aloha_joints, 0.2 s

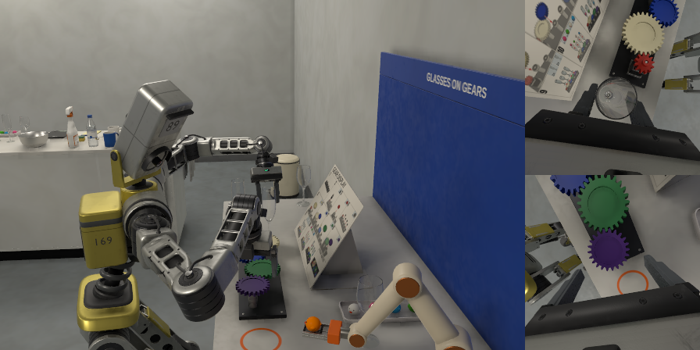R joints 86 81 -67 138 -75 88 -4, 301 -236 142, 12 23 -97, 89 -46 0, 107. L joints 102 51 -97 81 -55 82 -68, 493 209 152, -7 -50 -86, -99 13 0, 52. Torso joints 337. Base. Camera 5 -1307 769, 28 91 -31, 95 -30 -2
[1.788, 0.886, -1.699, 1.419, -0.953, 1.431, -1.190, 0.47, 1.505, 1.411, -1.176, 2.416, -1.312, 1.539, -0.065, 0.98, 0.337, 0.000, 0.000, 0.000]

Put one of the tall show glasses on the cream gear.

[1.788, 0.886, -1.698, 1.419, -0.952, 1.431, -1.190, 0.42, 1.505, 1.411, -1.176, 2.416, -1.312, 1.539, -0.065, 0.98, 0.337, 0.000, 0.000, 0.000]
